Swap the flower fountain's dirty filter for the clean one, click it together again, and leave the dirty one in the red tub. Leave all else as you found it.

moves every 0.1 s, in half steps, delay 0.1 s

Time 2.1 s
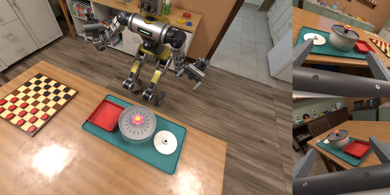C554 R440612422539507408408501461110e414673503 L564638374434507425425485564110e586691458

hold
R500496500 L500496500
R500486500e500486500 L500486500e500486500
R500472500e503472501 L500472500e498470501
R500460500e501460502 L500460500e498460501
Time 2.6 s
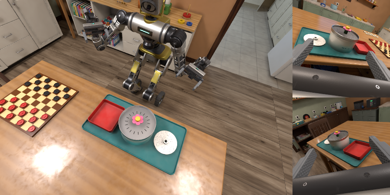C554 R440609422539507408408501461110e413672502 L564635374434507425425485564110e587690458

R500452500e497454497 L500452500e505456496
R500450500e494452496 L500450500e508456493
R500456500e497456497 L500456500e503458497
R500458500e497458499 L500458500e501460497
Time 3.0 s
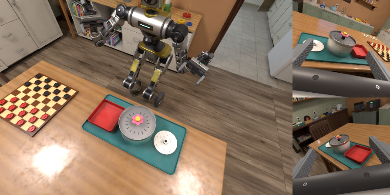C554 R440599422539507408408501461110e413662502 L564625374434507425425485564110e587680457

R500460500e500462500 L500462500e498460501
R500462500e503462501 L500462500e499460503
R500460500e500460500 L500460500e500460500
R500460500e500460500 L500460500e500460500
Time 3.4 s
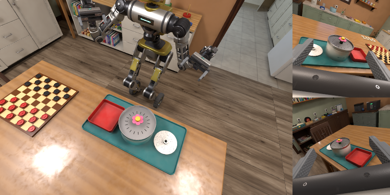C554 R440590422539507408408501461110e413653502 L564616374434507425425485564110e588671457

R500460500e500460500 L500460500e500460500
R500460500e500460500 L500460500e498460501
R500462500e501462502 L500462500e498460501
R500468500e506466504 L500468500e494462506
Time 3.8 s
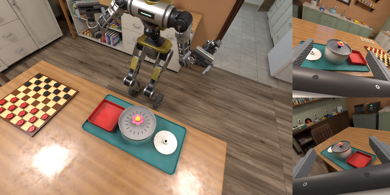C554 R440581422539507408408501461110e413644501 L564607374434507425425485564110e588662457

R500480500e509478508 L500480500e489470512
hold
hold
hold
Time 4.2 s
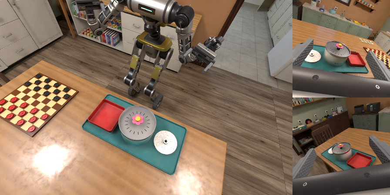C554 R440577422539507408408501461110e414639503 L564604374434507425425485564110e586656458

hold
hold
B501500502
B508500511
B520500527
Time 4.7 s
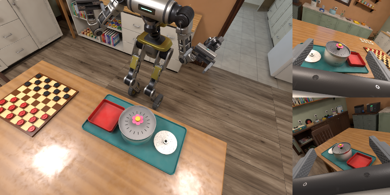C554 R440577422539507408408501461110e414639502 L564603375435507425425485564110e586656458

B532501543
L499502498 B541502555
R501500498 L502500500 B546503563
R502500498 B548503566
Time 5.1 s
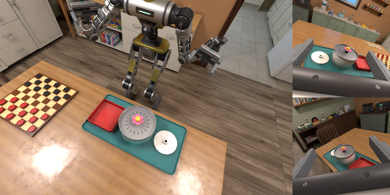C554 R443577401549507413413501450110e408639478 L572603370444507417418485555110e584656455

B547503565
B543502559
B535502548
B525501534
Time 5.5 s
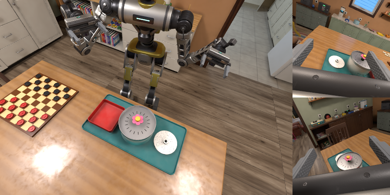C554 R455577369566507425425501434110e405639438 L588603364461507408408485537110e582656450

B513501519
R498498504
L498500502
L498500500
